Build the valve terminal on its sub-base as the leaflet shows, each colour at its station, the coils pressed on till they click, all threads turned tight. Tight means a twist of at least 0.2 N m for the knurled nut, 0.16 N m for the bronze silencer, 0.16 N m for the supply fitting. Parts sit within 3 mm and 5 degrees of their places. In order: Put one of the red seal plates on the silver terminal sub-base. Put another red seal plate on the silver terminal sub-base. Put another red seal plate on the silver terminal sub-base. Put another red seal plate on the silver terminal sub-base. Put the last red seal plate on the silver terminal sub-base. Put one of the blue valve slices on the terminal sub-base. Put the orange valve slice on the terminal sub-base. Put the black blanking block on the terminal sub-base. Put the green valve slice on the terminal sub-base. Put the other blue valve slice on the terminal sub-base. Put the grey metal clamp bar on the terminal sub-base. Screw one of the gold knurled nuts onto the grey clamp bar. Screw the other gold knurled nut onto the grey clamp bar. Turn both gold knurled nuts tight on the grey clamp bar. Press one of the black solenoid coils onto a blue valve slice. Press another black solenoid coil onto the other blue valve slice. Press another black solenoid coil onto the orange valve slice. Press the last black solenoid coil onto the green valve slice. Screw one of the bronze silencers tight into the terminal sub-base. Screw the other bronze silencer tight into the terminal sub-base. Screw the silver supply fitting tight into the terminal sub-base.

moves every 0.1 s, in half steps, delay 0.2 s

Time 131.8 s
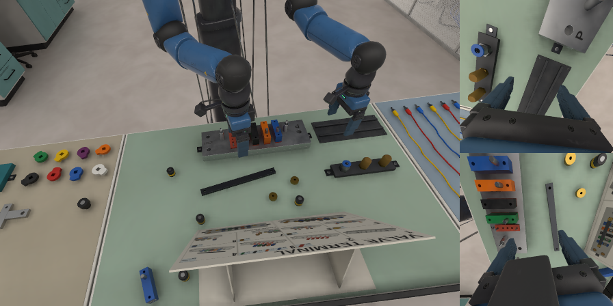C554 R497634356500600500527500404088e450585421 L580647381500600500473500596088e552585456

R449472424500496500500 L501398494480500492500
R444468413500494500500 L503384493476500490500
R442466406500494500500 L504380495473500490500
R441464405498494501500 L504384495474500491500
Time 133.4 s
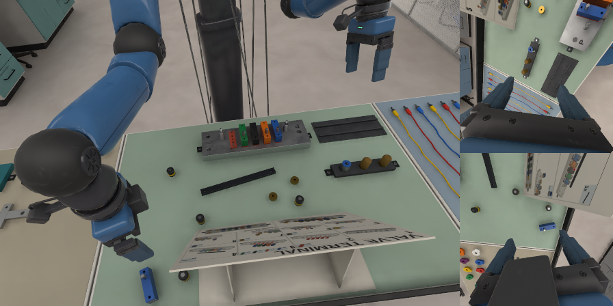C554 R448608282500600501541501409092e449560361 L581599379512594468475534591088e549585462

R479486466
R491492484
R498496497498500501500
hold
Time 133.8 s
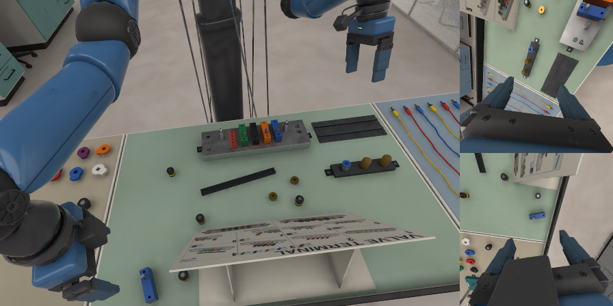C554 R440604269501600501543500410092e444547349 L581600379512594468475534591088e549585462

hold
hold
hold
L499498498
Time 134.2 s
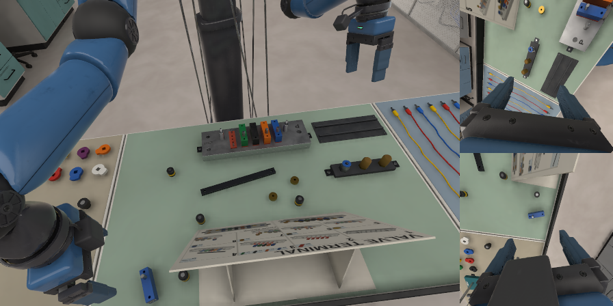C554 R439603269500600500543500410092e444546348 L581600379512594468475534591088e549585462

L498498497
L497500500
hold
R500500500
hold
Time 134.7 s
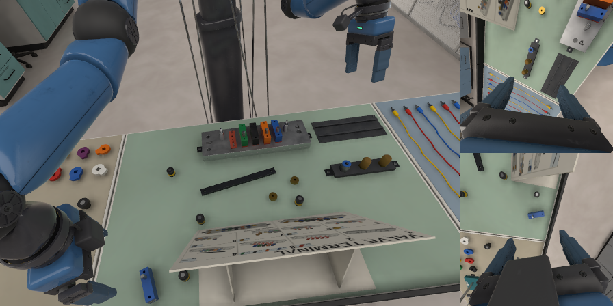C554 R439603268500600500543500410092e444546348 L580599378512594468475534591088e549585462

R500502500 L500502500
R500510500e500512500 L500510500e500510500
R500520500e500524500 L500520500e500524497
R500532500e500536500 L500532500e500534497
R500540500e500540500 L500540500e500540500
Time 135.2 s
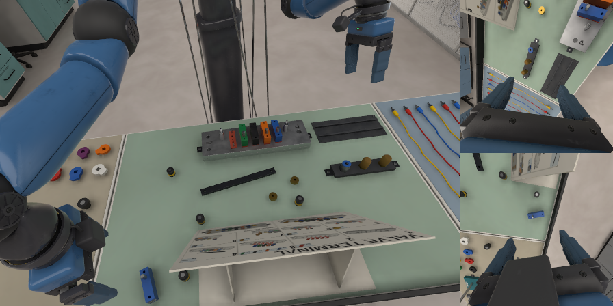C554 R439604268500600500543500410092e444547348 L580601378512594468475534591088e549585462

R500550500e500542500 L500550500e498542504
R500552500e500542500 L500552500e499542506
R500544500e500542500 L501544502e500542503
R501542502e501544502 L501542502e500542500
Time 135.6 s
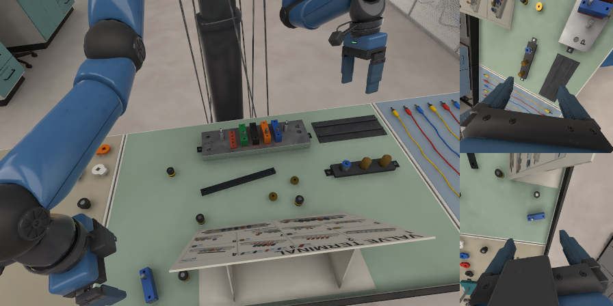C554 R439614268500600500543500410092e444555348 L580610378512594468475534591088e549594463

R501542502e501544502 L500542500e500542500
R500538500e500542500 L500540500e500542500
R500538500e500542500 L500538500e502542499
R498540501e500542500 L500540500e500542500
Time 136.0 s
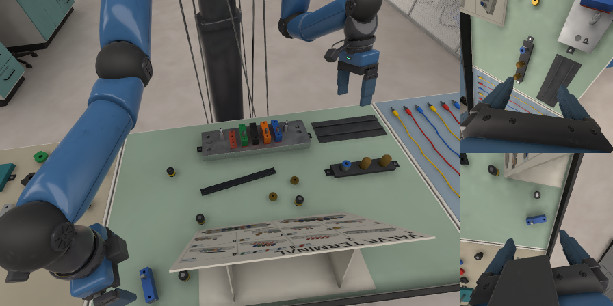C554 R440624269500600500543500410092e445565348 L580620378512594468475534591088e549603463

R498542501e500542500 L500540500e500540500
R500540500e500540500 L498540501e500540500
R500538500e500540500 L498538501e500540500
R500540500e500542500 L501540502e500540500
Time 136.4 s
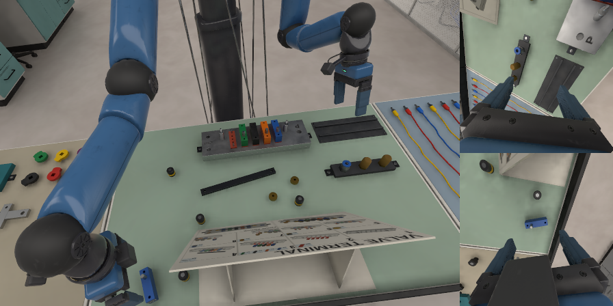C554 R439633268500600500543500410092e444574348 L580629378512594468475534591088e549612463

R500540500e500542500 L501540502e500542500
R500542500e500542500 L500542500e500542500
R500540500e500542500 L500542500e500542500
R501536502e501544502 L500536500e500542497
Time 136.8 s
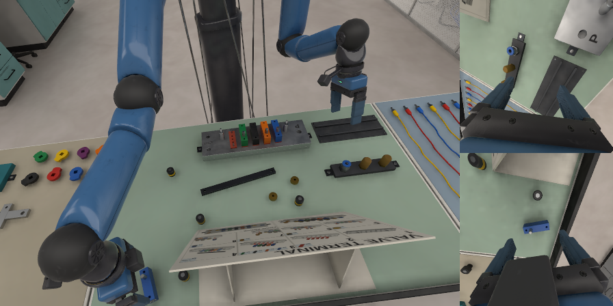C554 R439642268500600500543500410092e444583348 L580638379512594468475534591088e549622463

R501526502e500542500 L500526500e503540493
R500514500e500524500 L500514500e503524493
hold
hold
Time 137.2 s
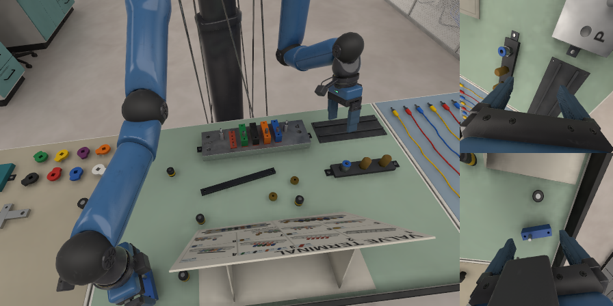C554 R440650269500600500543500410092e445592348 L580646378512594468475534591088e549631462

hold
hold
hold
R496506501
